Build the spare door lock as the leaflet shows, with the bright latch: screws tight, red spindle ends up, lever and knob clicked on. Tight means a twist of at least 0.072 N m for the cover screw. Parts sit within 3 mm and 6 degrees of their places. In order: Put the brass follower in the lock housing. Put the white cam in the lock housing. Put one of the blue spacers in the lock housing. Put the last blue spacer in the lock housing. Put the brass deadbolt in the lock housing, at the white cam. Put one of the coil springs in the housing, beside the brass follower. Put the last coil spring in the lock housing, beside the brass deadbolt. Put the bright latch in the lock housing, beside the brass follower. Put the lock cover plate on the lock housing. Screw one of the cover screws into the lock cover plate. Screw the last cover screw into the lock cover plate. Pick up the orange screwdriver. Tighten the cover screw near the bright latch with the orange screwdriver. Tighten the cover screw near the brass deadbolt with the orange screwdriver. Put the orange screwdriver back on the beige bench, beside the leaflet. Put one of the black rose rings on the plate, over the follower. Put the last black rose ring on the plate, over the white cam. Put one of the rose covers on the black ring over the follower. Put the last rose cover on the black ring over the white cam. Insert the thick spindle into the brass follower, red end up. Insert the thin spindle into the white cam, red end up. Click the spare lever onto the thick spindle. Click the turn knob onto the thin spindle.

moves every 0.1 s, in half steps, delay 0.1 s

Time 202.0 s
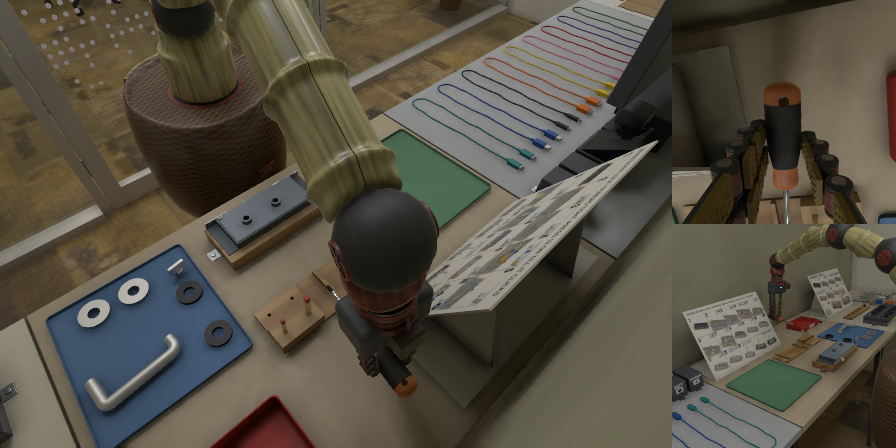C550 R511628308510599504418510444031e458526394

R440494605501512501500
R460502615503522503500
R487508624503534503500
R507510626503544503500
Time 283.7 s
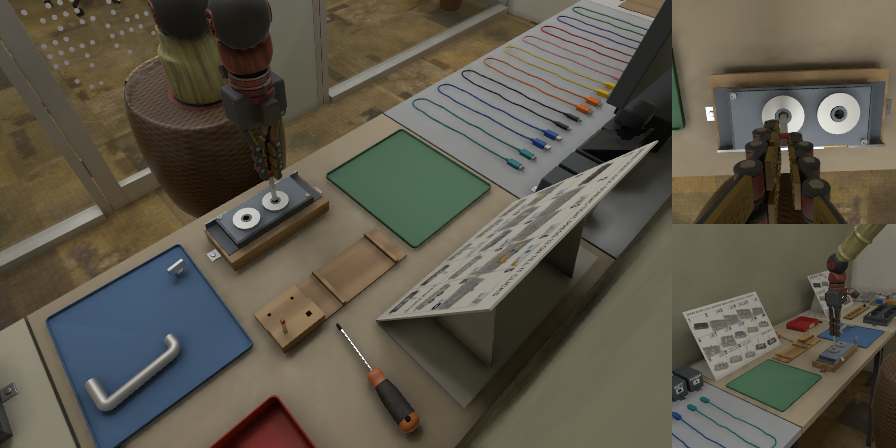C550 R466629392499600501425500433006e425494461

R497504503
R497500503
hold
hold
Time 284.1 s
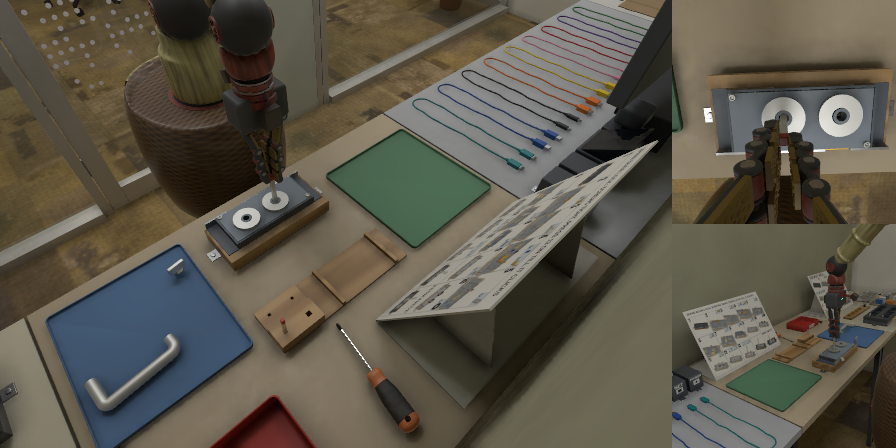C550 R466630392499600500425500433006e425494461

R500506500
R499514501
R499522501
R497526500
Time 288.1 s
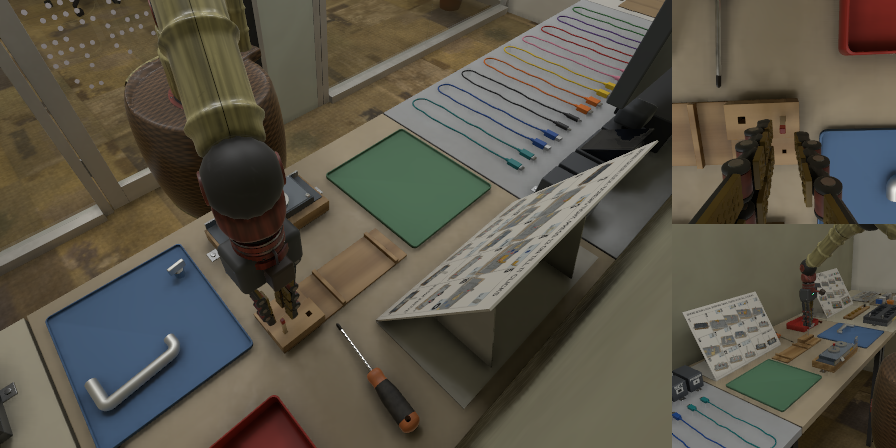C550 R476638325500600500425500434020e442517410

hold
R500494503
hold
R500496503
hold
R500504503500502500500
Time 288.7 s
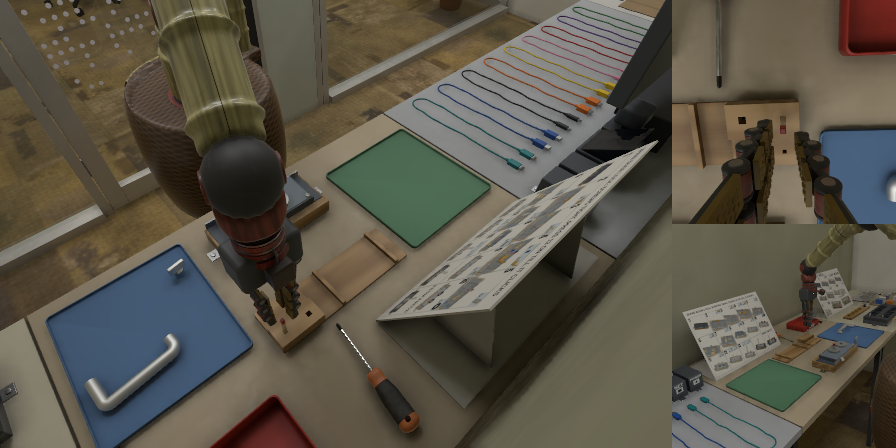C550 R476638325500600500425500434020e442517410

R499518504500506500500
R499528504500508500500
R499526504
R500514503
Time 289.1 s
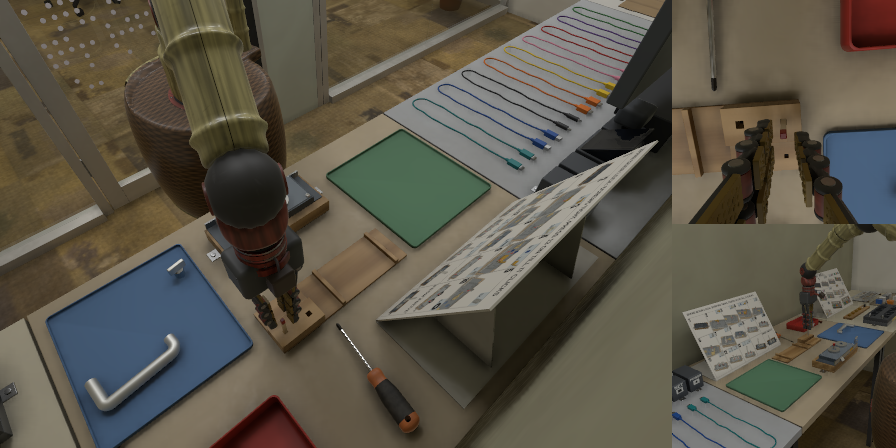C550 R476643325500600500422500437020e442519409

R500504503499500499500
hold
hold
R500496503500500500480
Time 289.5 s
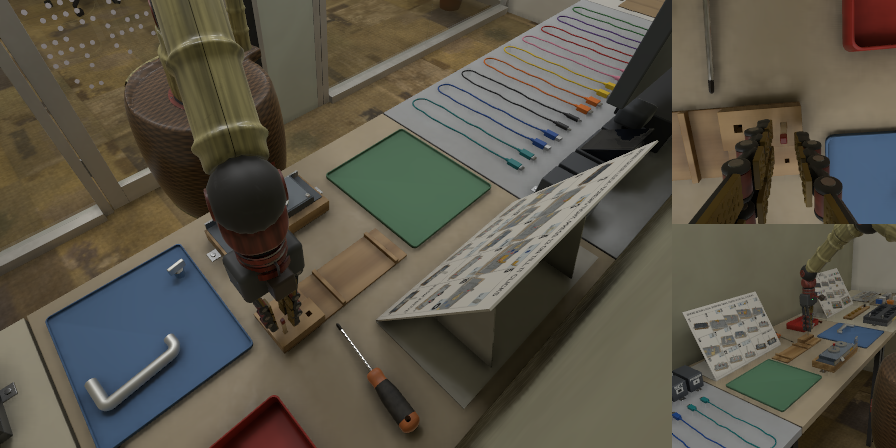C550 R476644325500600499422500437020e442519408

hold
hold
hold
hold
hold
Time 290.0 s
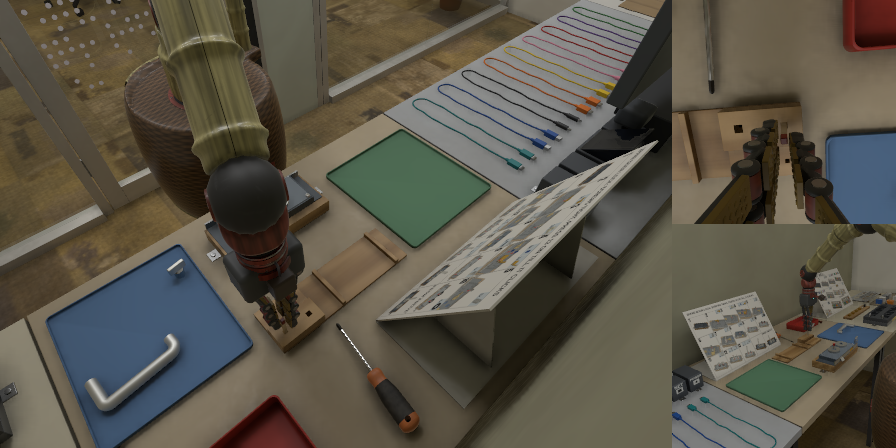C550 R476644325500600500422500437006e442519408

hold
hold
hold
hold
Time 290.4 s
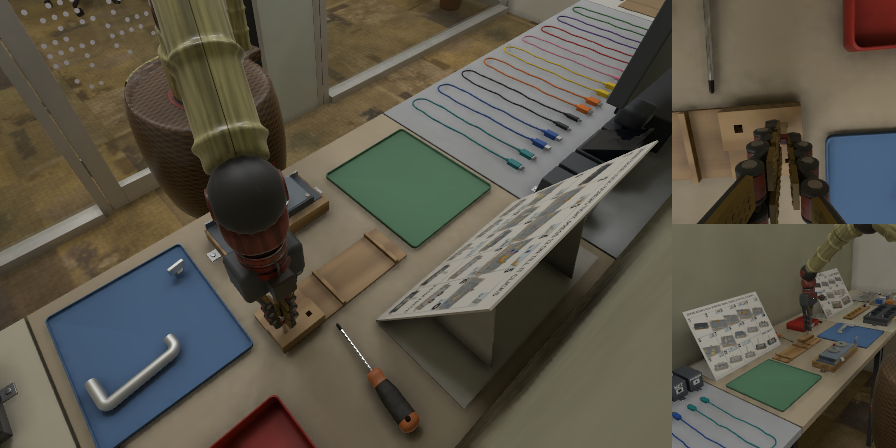C550 R476644325500600500422500437005e442519408

hold
R500498503
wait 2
R499474501
R497448506
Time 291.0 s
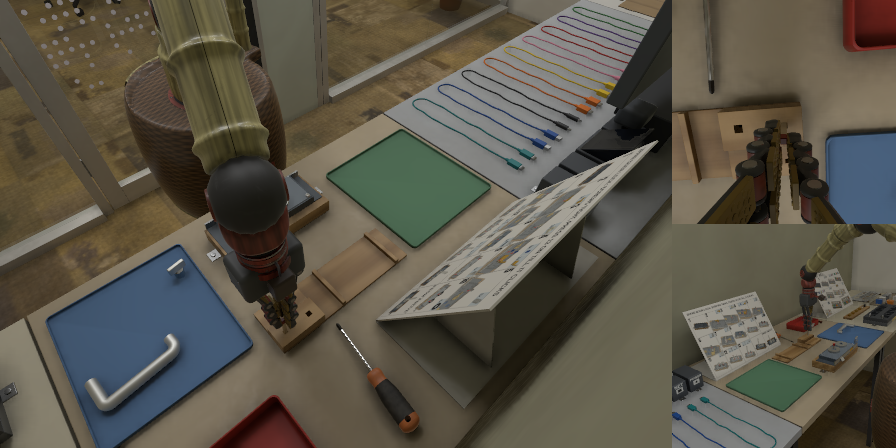C550 R476643325500600500422500437004e442519409

R490428526
R480430552
R467446581
R458466605501498501500
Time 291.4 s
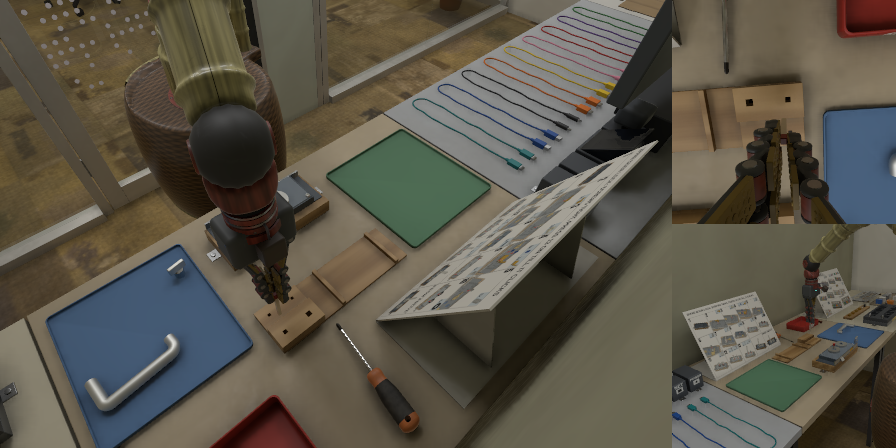C550 R472630334501600499422500437004e438508420

R453480617
R453482617
R453484617503498500500
R454486615
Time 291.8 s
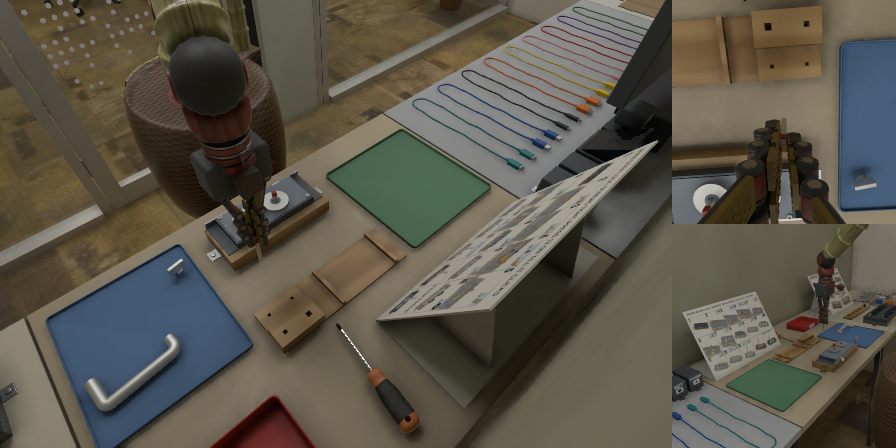C550 R462627359501600498423500436004e430499441

R457490610
R462496595
R473510568
R483520542
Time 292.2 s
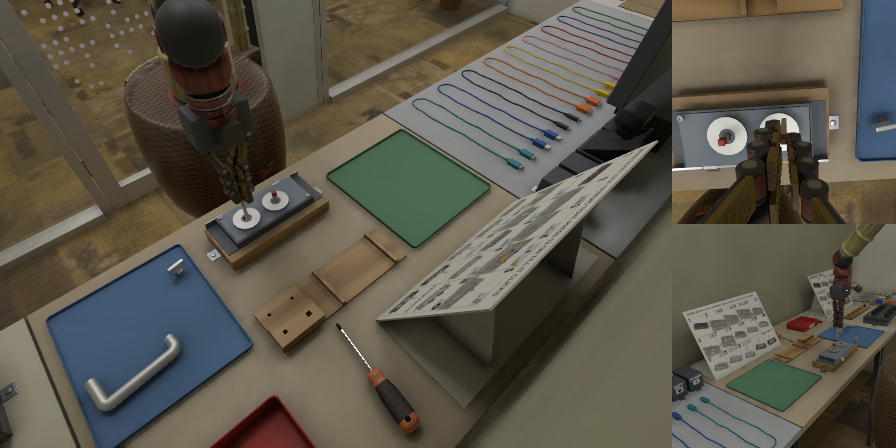C550 R454626378501600498423500436004e423494456

R492518517
R497510506
Re500510497
R497498503
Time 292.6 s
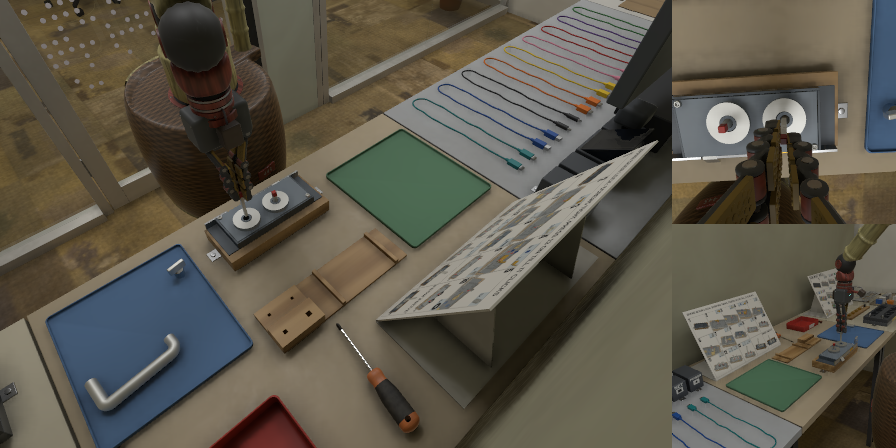C550 R453630380500600500424500436004e423495456

R497496503500498500500
hold
R500498500500500500500
hold
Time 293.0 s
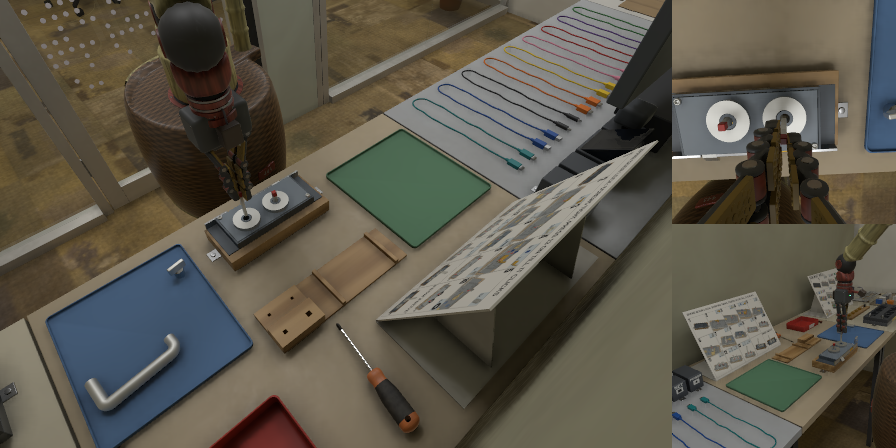C550 R453630380500600500424500435004e423495456

R499498501
R499502501
R497508500501500501500
R497512500
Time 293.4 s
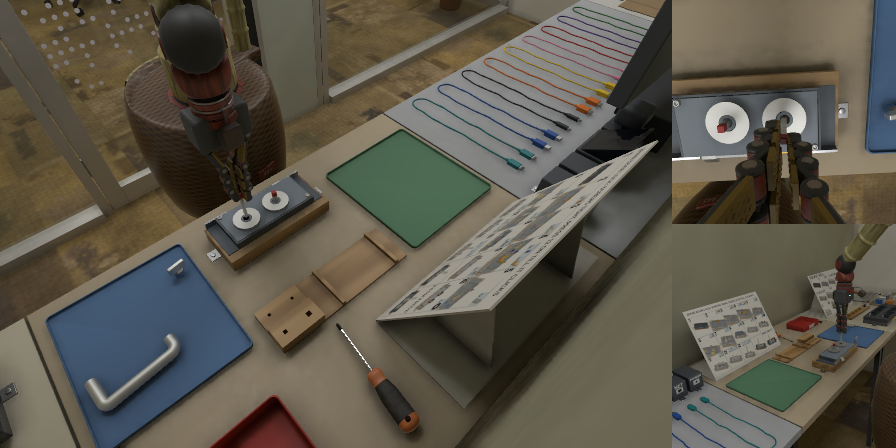C550 R453631380500600500424500435004e424496455

R500510500
hold
R499498501
hold
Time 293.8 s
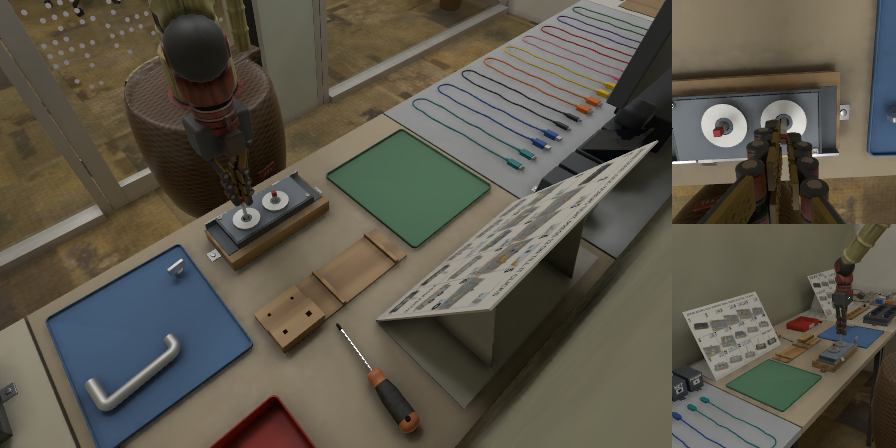C550 R453632380500600501424500435004e424496454

hold
R500504503
R500512503
R499514501
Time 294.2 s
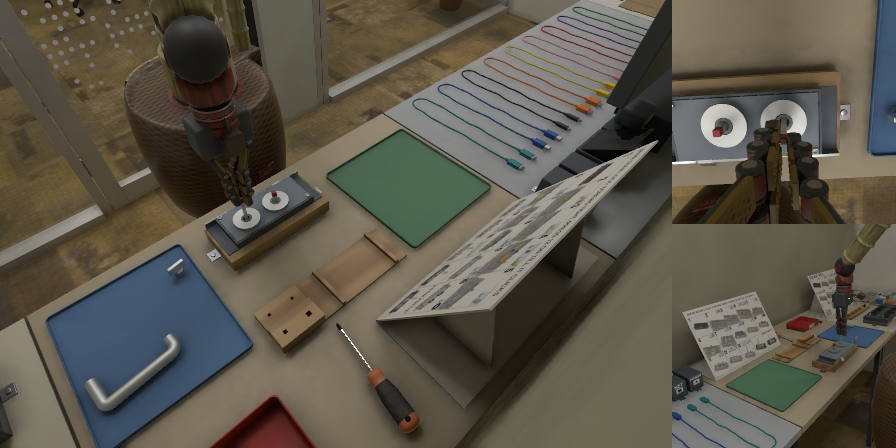C550 R453634380500600501424500435004e425497453

R499510501
R499504501
hold
hold
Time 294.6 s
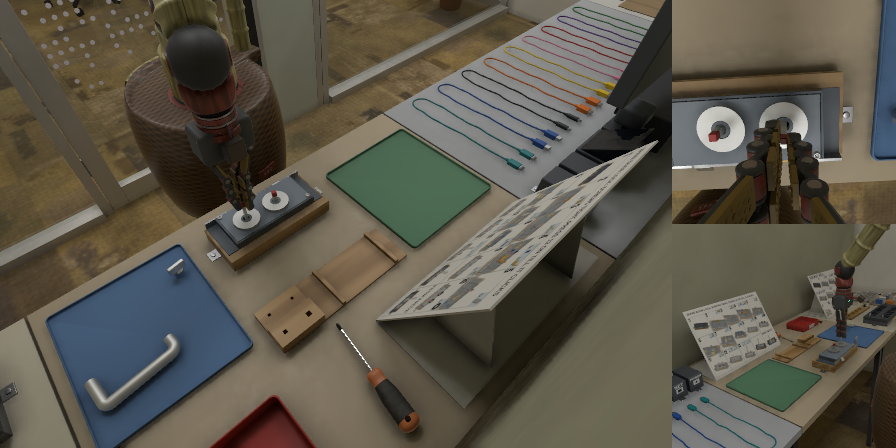C550 R453636380500600501424500435004e425497452

R499506501
R499516501
R499526501
R499528501499500499500
R499526501
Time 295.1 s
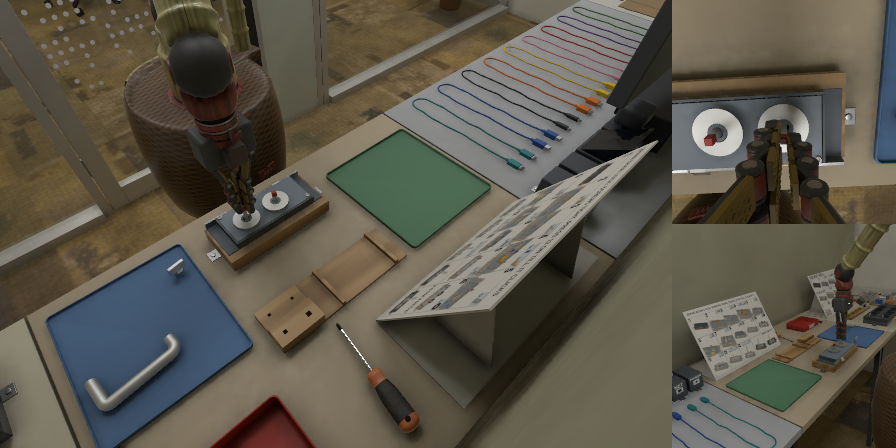C550 R453641380500600501424500435004e426499449

R499520504
R500510503
R499502501
hold
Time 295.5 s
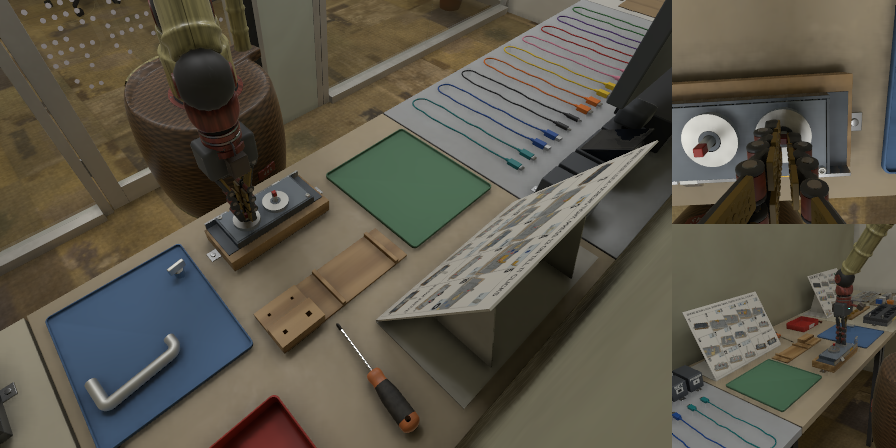C550 R453644380500600500424500435004e427500448

hold
R500500503500500500510
R500500503500500500508
hold
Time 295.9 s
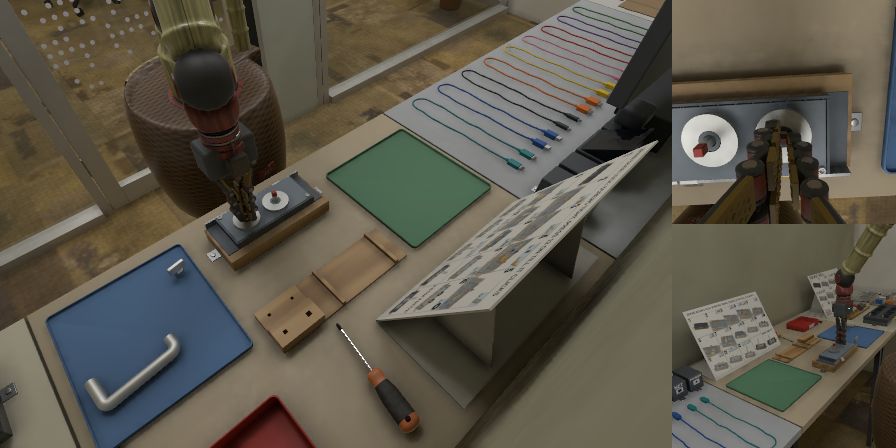C550 R453644380500600500424500435004e427500448

hold
R499500501
hold
hold
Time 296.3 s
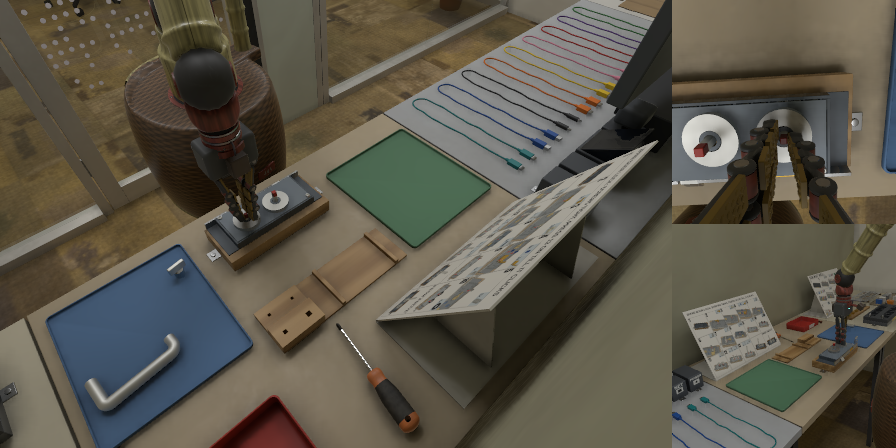C550 R453644380500600500424500435013e427500448

hold
R499476501
R496452496500498500518
R483444468500480500500
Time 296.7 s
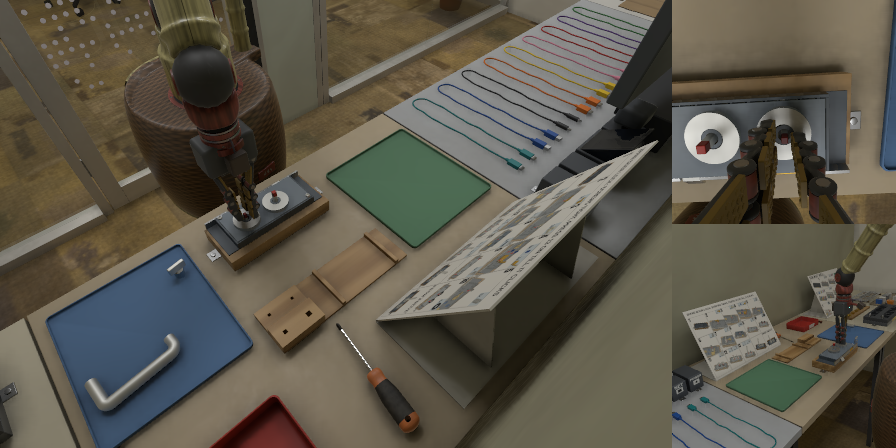C550 R453639379500600500424500435014e426498450

R469456436500460500500
R458482407500444500500
R451504393500436500500
R448514390500432500500
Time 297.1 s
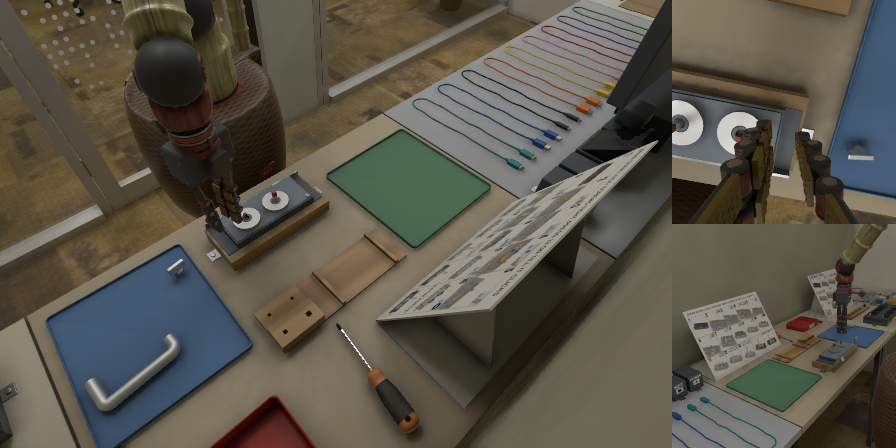C550 R445635362500600501453501412029e425500440

R448514390499430501500
R448512390497430500500
R449512393497432500500
R450514392496432502500
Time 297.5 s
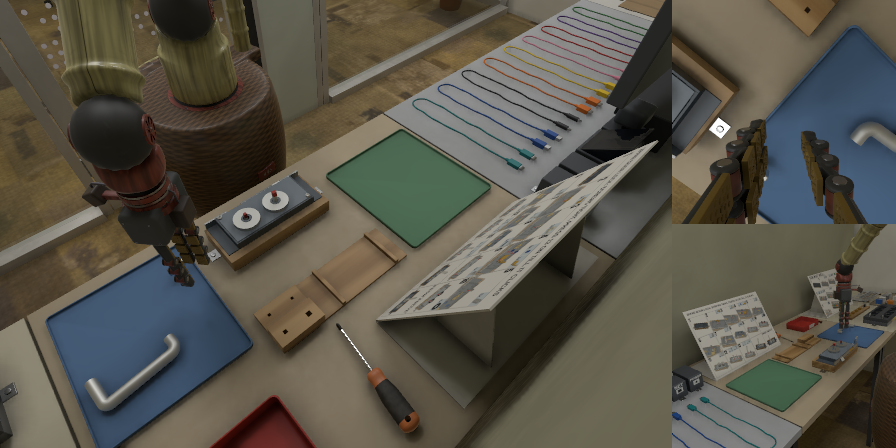C550 R435638338500600502502502400032e423507421

R450514392496432502500
R450514392496432499500
R451514393496432499500
R453520400496438502500
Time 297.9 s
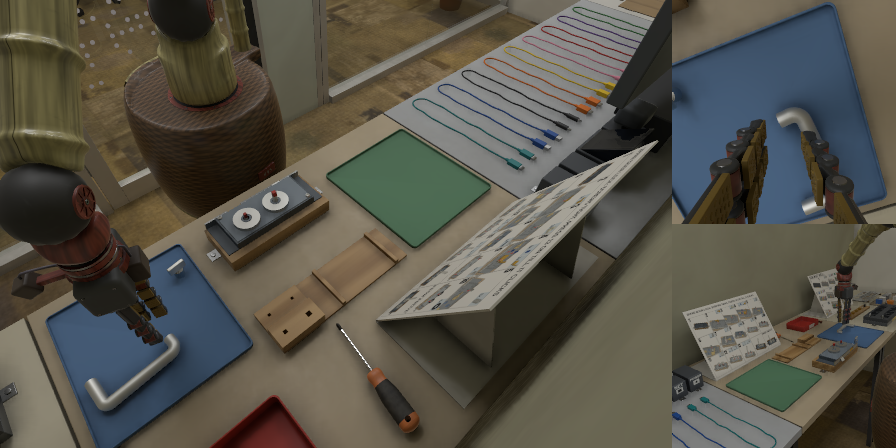C550 R423643312500600501555500416032e419518404

R461524413496444502500
R473530440497460500500
R486528468496478499500
R495518490
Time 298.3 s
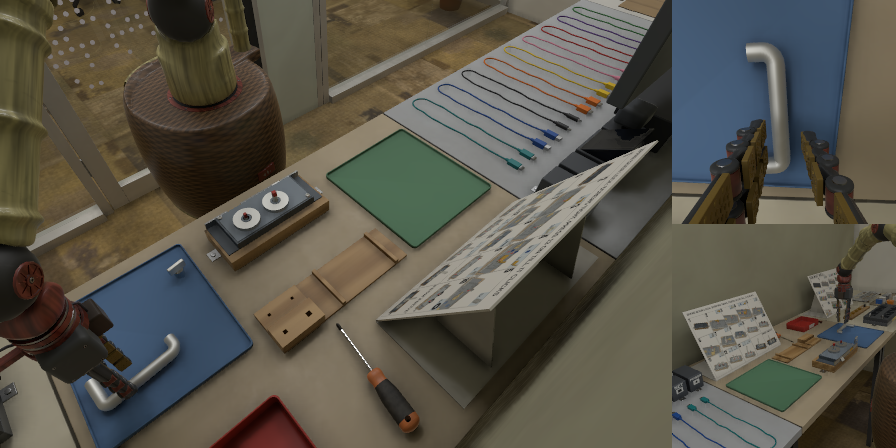C550 R418649300500600501573500432032e417528393

R497502500497498500500
R500496503
hold
hold
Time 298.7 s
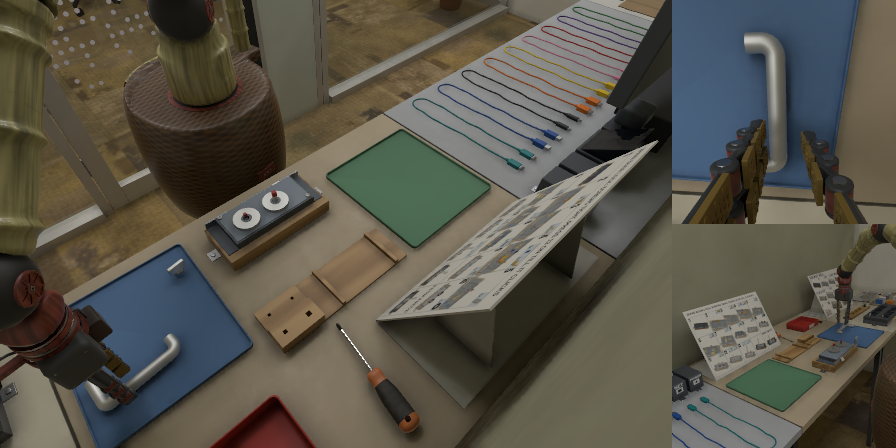C550 R418650300500600500574500433032e417529392

hold
R496510507
R493524513
R495532512
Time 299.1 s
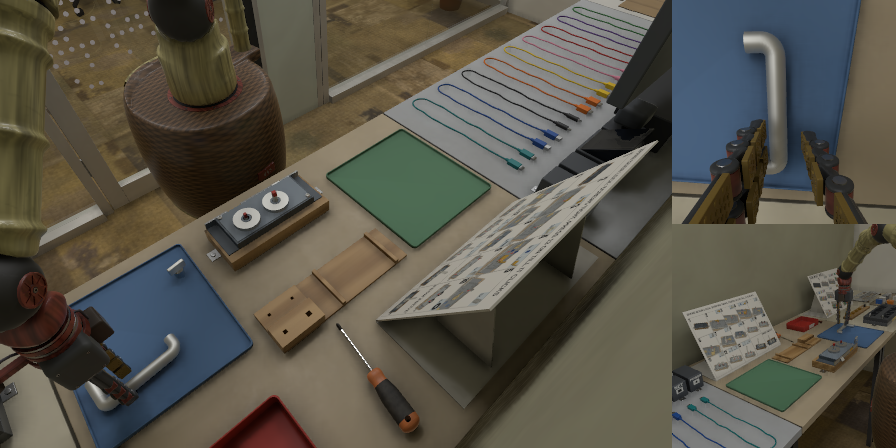C550 R417653301500600500574500433032e416530392

R499526504
R500514500
R500502503
hold
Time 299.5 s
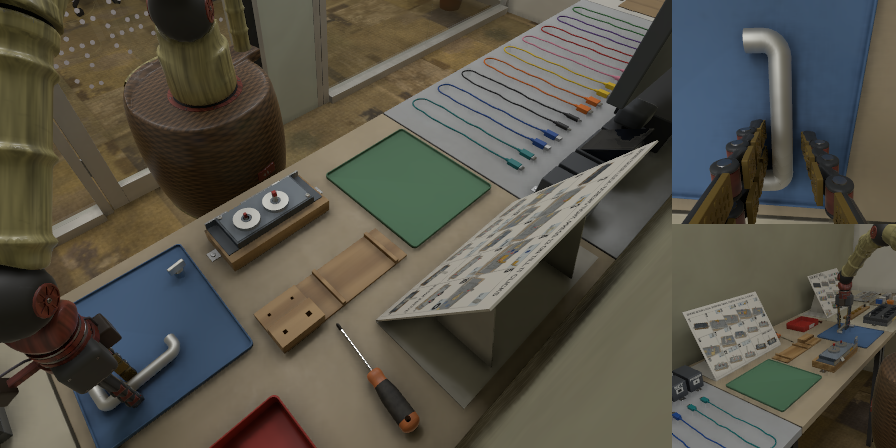C550 R417657301500600500574500433032e416532391

R499496504499502501477
hold
R500496503500500500500
hold
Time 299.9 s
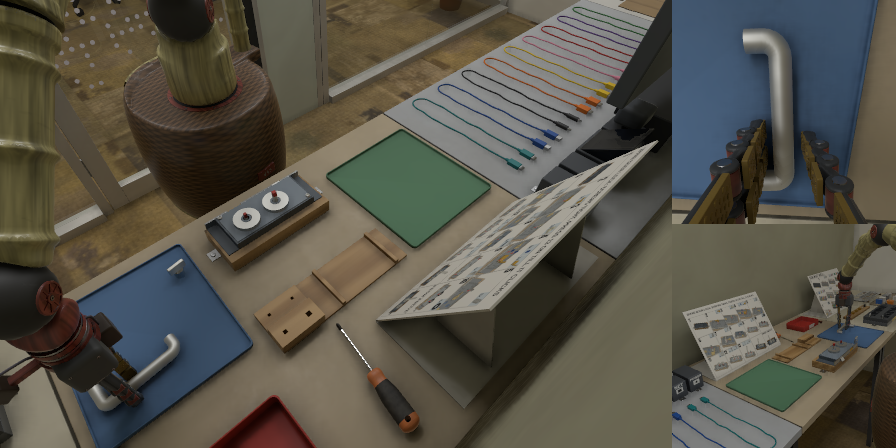C550 R417657301500600499574500432031e416532391

hold
hold
hold
hold
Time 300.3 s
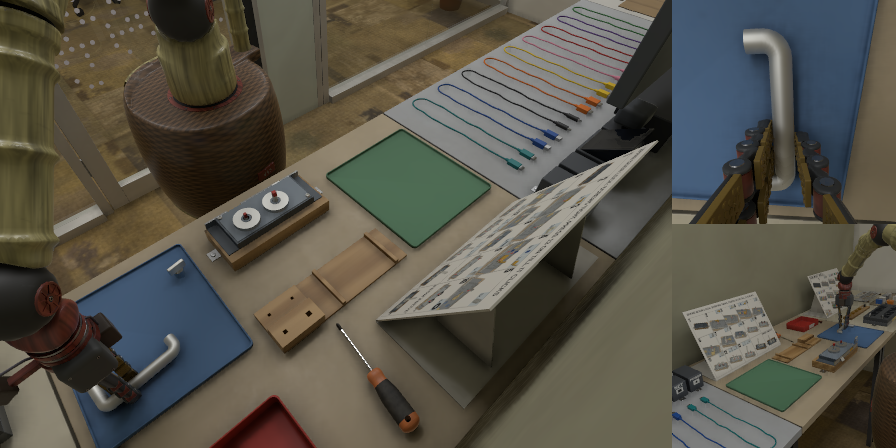C550 R417657301500600500574500432018e416532391

hold
hold
hold
hold
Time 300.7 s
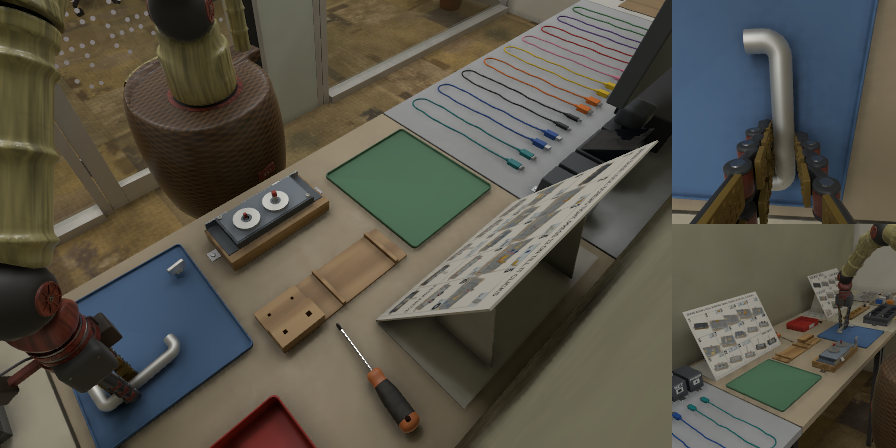C550 R417657301500600500574500432017e416532391

R500466503
R500434503
R500398500
R500380503
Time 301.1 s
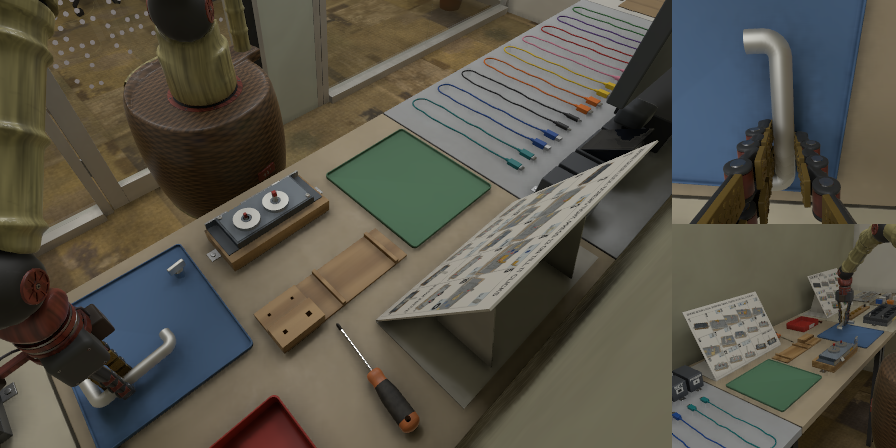C550 R417642301500600499574499432017e416526395

R505372510498504496500
R514378521494512492500
R529406543485524486500
R544434562478534480500
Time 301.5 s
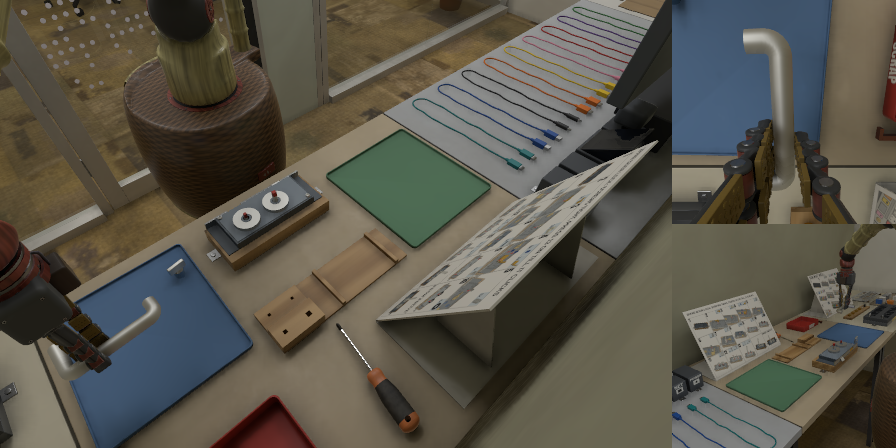C550 R420622305505600493567491426017e416512408

R551462574472538477500
R553478573468540479500
R553494573467540480500
R547500567468538482500
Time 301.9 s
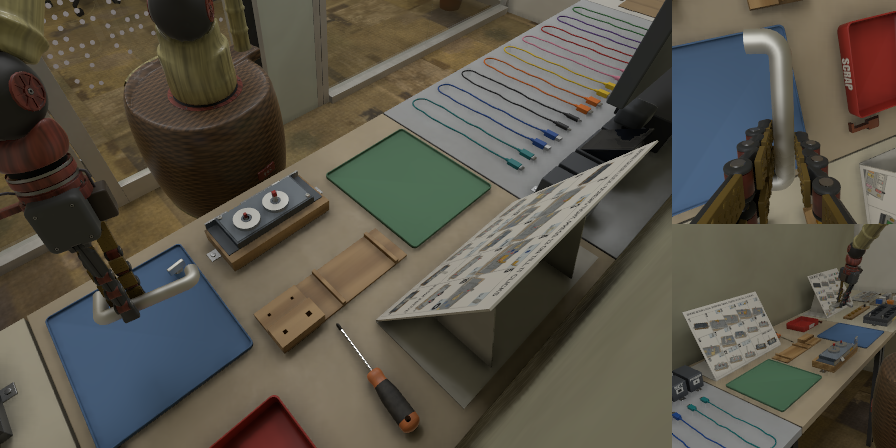C550 R431617320514593467540464416017e418500434

R540500563471534487500
R537500558473532491500
R533498552474530493500e511490565
R526498540481522494500
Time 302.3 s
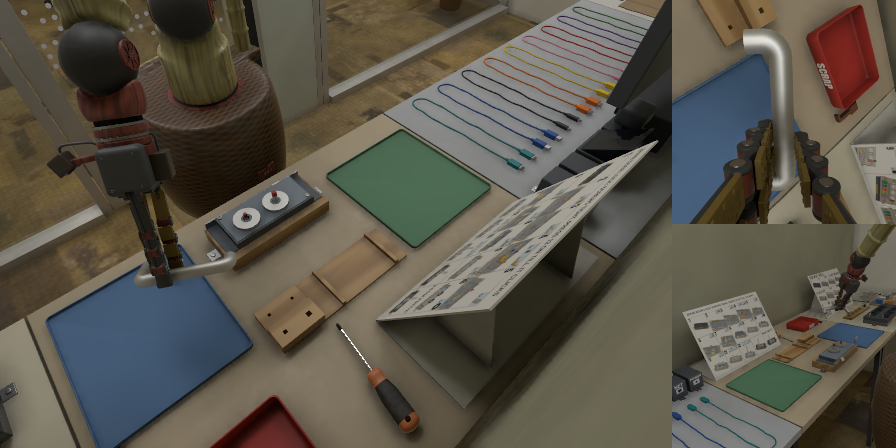C550 R439618332510583445516444419017e420496452

R521496530487514496500
R517496523491512498500
R515496525489512498500
R515496525489512498500
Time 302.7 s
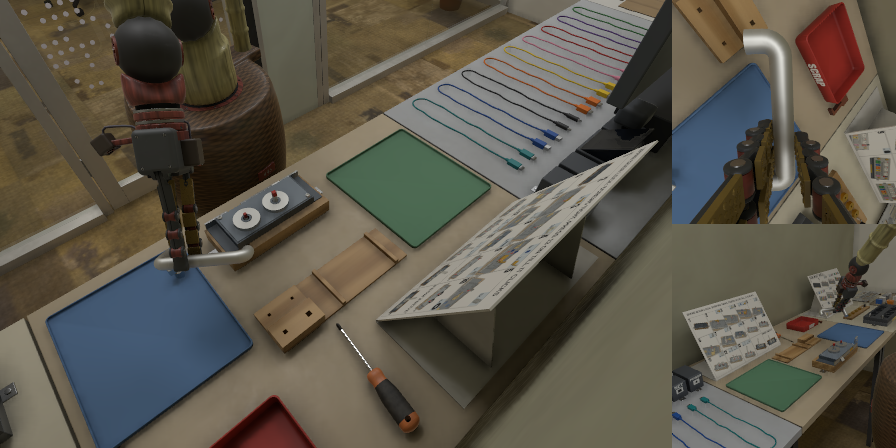C550 R443618338506577437507437423017e419503464

R515496525487512499500
R514496523487514499500
R514498523489514498500
R515498525487514499500e489538533
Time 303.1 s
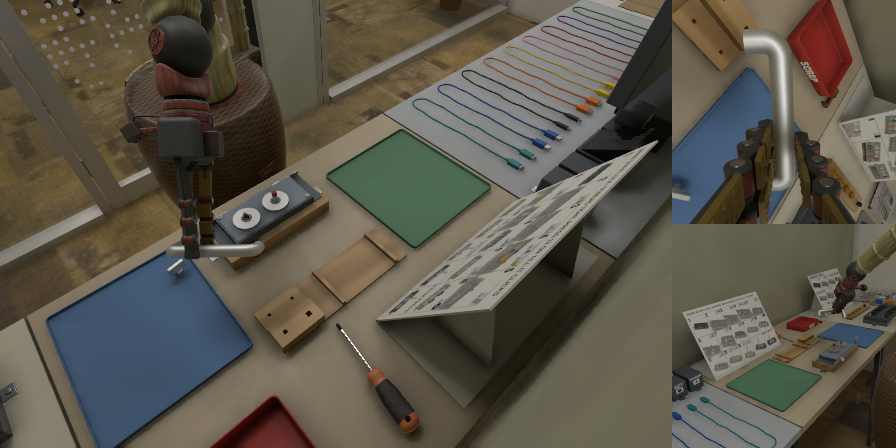C550 R447618343500571430499430429017e416518477

R520500532483518501500
R523500537480522501500
R526496540477522501500
R526496540479522502500e506484478
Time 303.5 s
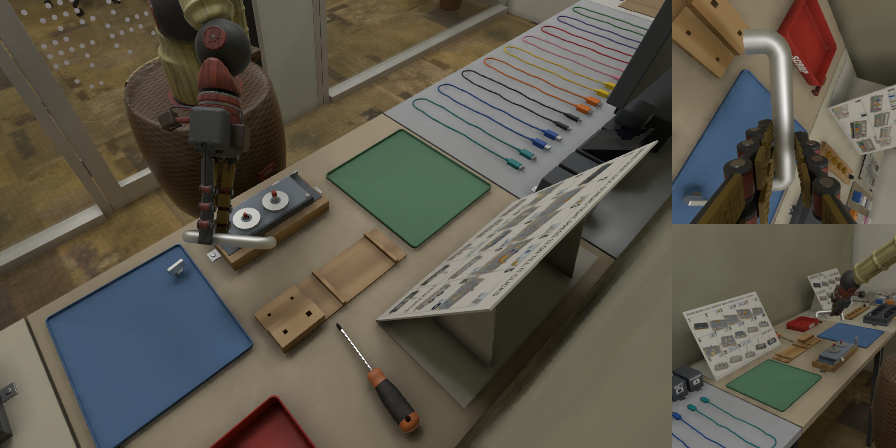C550 R452618350488561422491421440017e413524481

R527500541478524504500
R535498551472530507500
R540502563469536510500
R543496566467538513500
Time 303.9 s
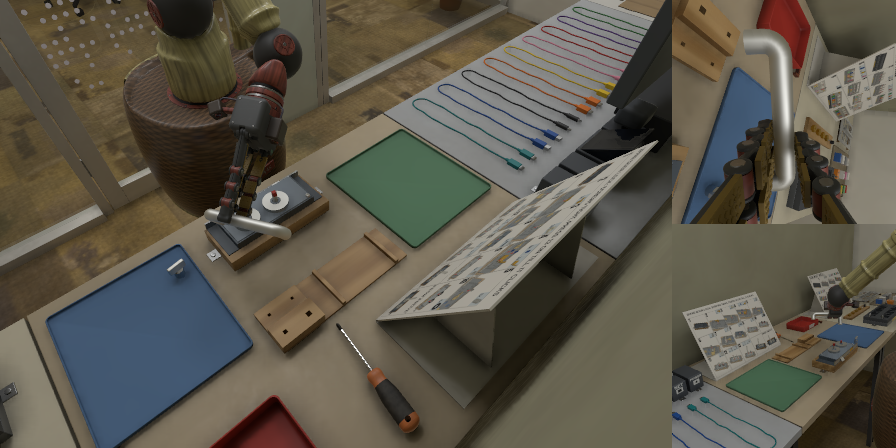C550 R459618361469544416484410459017e420522472

R540498563468536514500
R538500562471536517500
R535502562472536518500
R532508559475534518500
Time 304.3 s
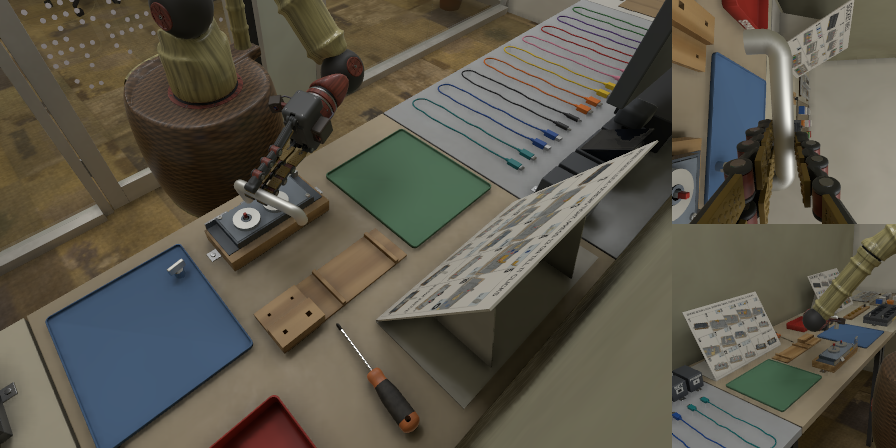C550 R468618374443520420487402484017e443528462

R529514557478532518500
R525518553481530518500
R519528539486522515500
R509534522492514509500
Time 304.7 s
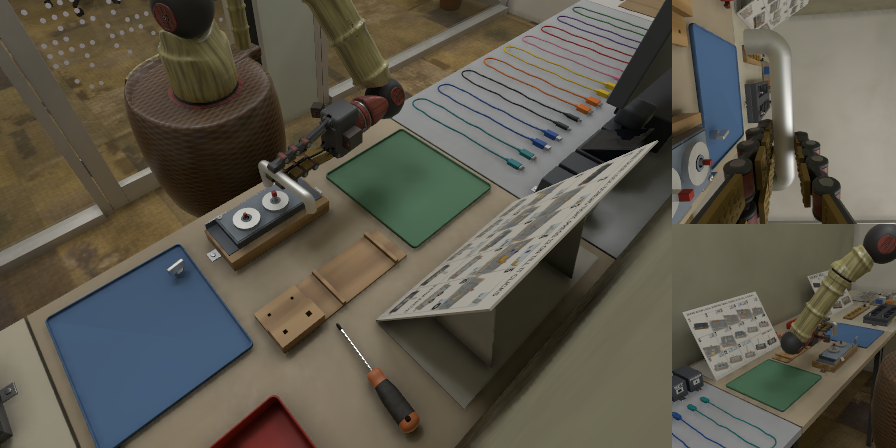C550 R475623385427502431498400500017e462542457

R498524509
R493512502
Re536484484
Re540480483
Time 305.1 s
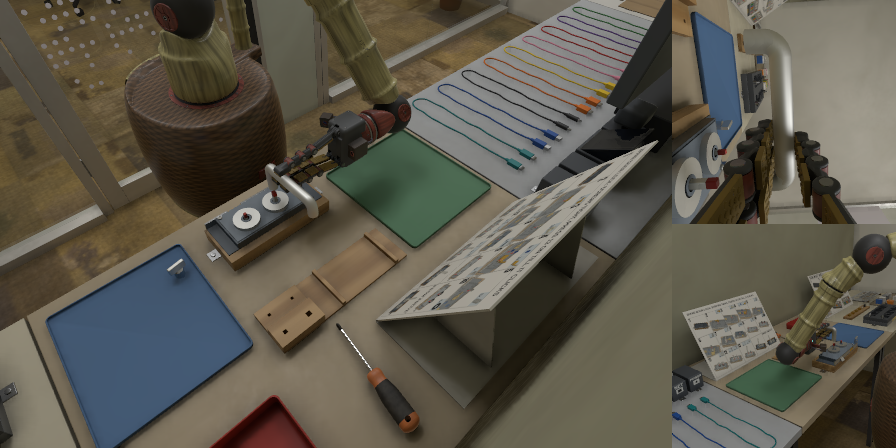C550 R475626386425500433499400502017e465545456

Re536482484
Re532486486
Re532484486
Re532484486
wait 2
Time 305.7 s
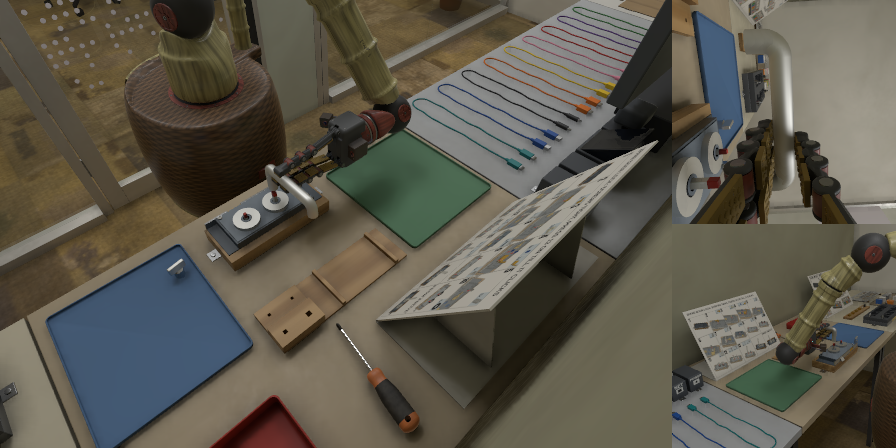C550 R475626386425500434499400501017e466545456

R496498499
R494498497
hold
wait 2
R499506501
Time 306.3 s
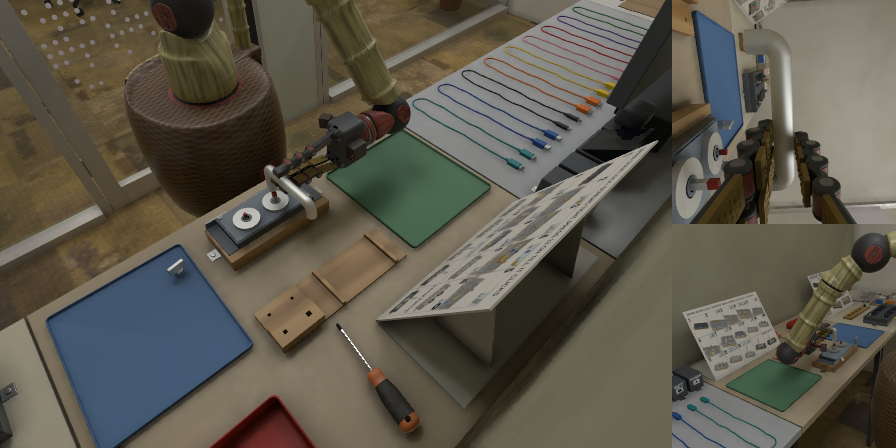C550 R475627386425500434499400501017e466545456

R500514503500502500500
R500514503
R500510500500500500500
R497504500
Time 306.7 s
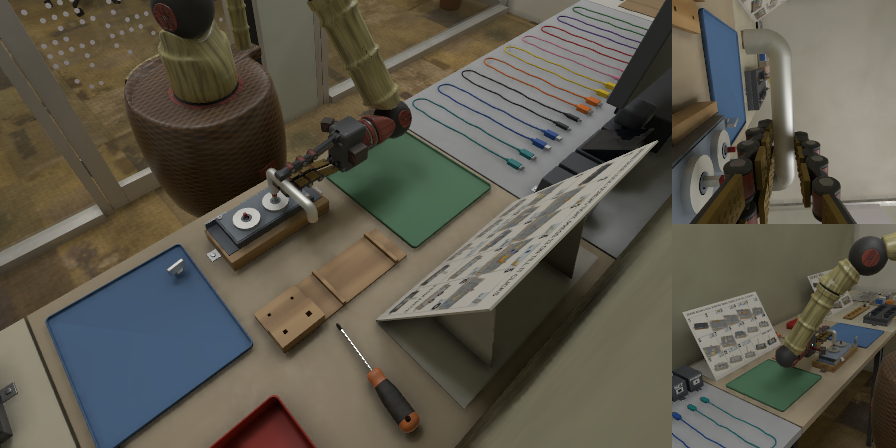C550 R476629387425499434500400501017e468547455

hold
hold
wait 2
R496500499
hold
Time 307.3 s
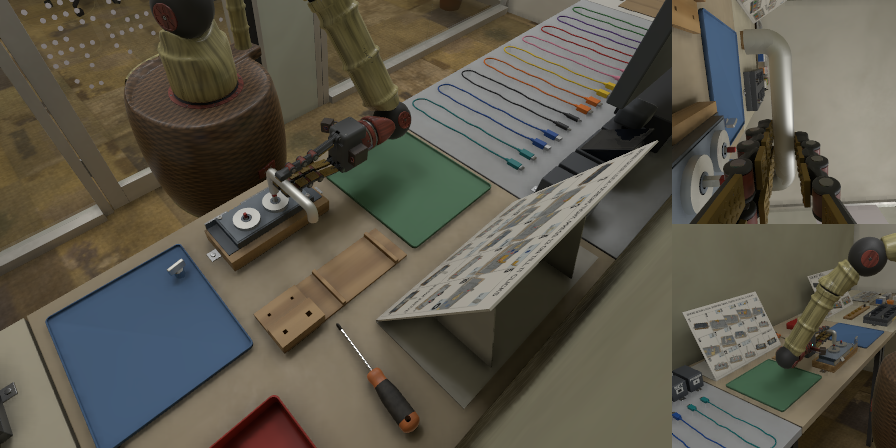C550 R476629387425499434501400501017e468547455

R494500497
hold
R499500499
R500500500
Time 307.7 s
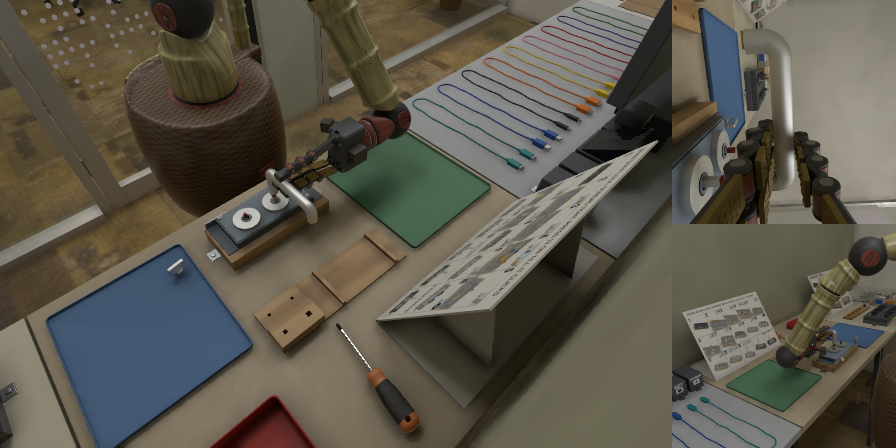C550 R475629386425499434500400501017e468547455

R501500501
R500500503
hold
R497500503
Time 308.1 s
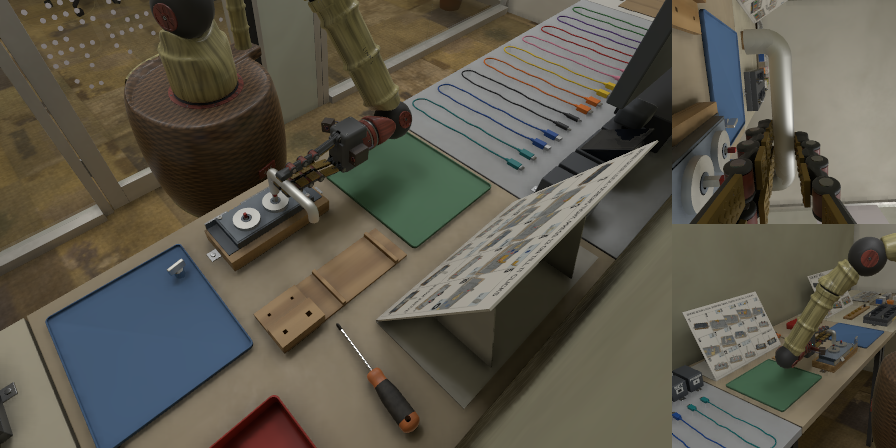C550 R476629387425499434500400501017e468547455

hold
R494500500
R493500499
R491500498
